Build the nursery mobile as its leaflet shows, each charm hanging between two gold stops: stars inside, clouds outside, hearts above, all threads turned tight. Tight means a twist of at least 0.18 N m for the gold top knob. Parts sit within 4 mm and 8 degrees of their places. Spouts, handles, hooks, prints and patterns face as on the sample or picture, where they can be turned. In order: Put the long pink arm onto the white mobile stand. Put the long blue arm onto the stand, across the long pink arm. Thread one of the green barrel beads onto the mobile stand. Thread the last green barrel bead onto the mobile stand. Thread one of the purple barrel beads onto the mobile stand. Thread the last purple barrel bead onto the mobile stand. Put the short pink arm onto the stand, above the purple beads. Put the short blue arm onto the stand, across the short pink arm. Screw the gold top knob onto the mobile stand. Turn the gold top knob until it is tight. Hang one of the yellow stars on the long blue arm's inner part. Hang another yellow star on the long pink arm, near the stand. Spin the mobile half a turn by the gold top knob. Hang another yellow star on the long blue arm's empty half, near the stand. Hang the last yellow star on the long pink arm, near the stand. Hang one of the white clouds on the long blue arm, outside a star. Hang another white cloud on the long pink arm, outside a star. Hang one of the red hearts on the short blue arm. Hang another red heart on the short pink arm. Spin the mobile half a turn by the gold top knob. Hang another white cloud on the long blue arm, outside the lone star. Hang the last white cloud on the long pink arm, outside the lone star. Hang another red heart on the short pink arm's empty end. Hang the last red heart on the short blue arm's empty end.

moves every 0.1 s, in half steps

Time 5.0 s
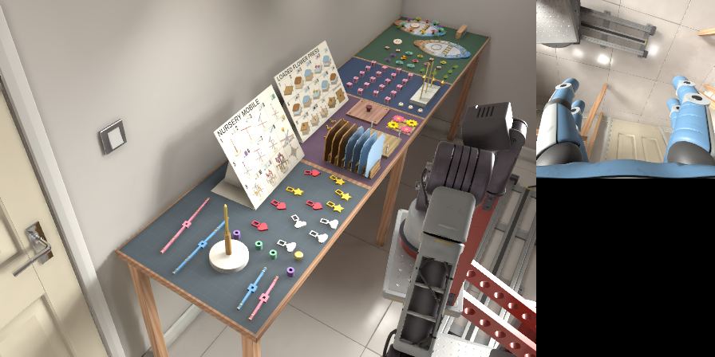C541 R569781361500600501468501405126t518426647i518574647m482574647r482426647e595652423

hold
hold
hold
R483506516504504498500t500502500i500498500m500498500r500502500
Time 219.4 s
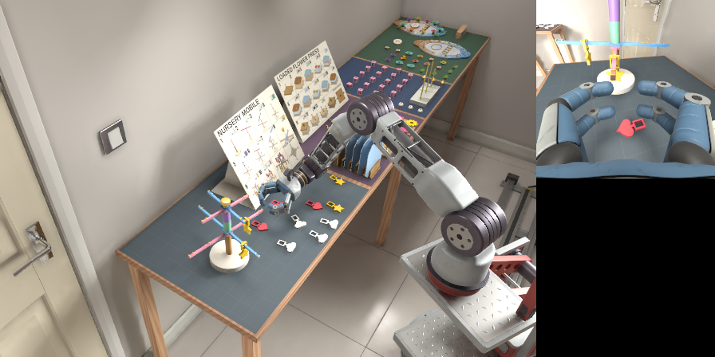C541 R502796554424526441437491577028t519478631i518522631m482523631r482477630e581699551

R427448583540518525500
R411442578543522526500
R412436576542524524500
R416428574542524522500
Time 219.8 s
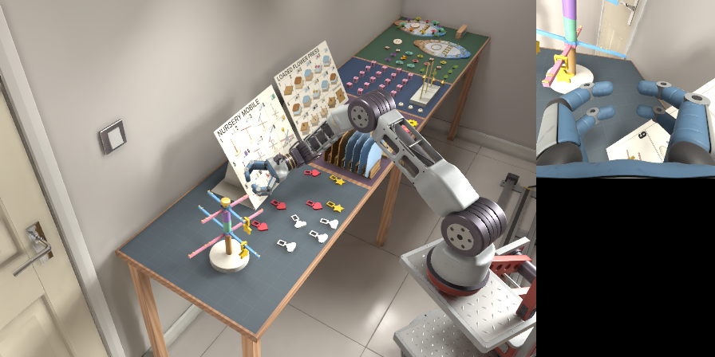C541 R486785570413527459451459577028t519478631i518522631m482523631r482477630e580696548

R420420571542524522500
R422416571542524522500
R426412567542526520500
R427406565544528516500
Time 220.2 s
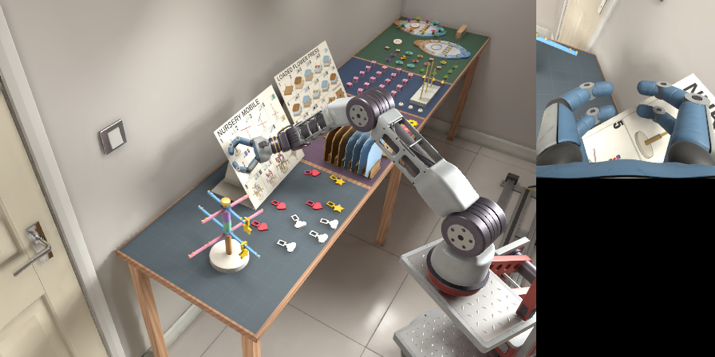C541 R470768585404522481471432567028t519478631i518522631m482523631r482477630e578692544

R429402561549528514500
R429400557555530507500
R430398550558532501500
R435396540564536492500r500500501
